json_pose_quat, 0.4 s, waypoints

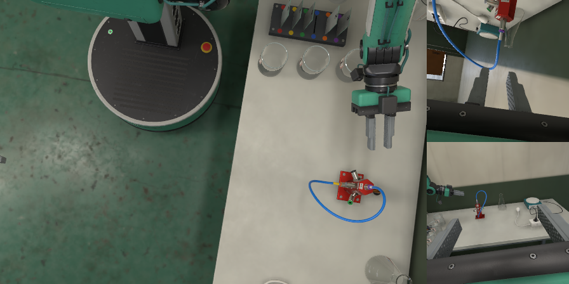R 565 -44 455, 8 99 -7, 99 -7 9, 110. L 336 680 241, 89 24 -39, -27 96 -1, 26. Camera 490 330 1169, -10 -1 -99, -17 99 0
{"right": {"position": [0.565, -0.044, 0.455], "rotation": [0.439, -0.515, -0.520, -0.521], "gripper": 0.110}, "left": {"position": [0.336, 0.680, 0.241], "rotation": [0.548, -0.115, 0.826, 0.071], "gripper": 0.026}}

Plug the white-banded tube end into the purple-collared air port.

{"done": true}
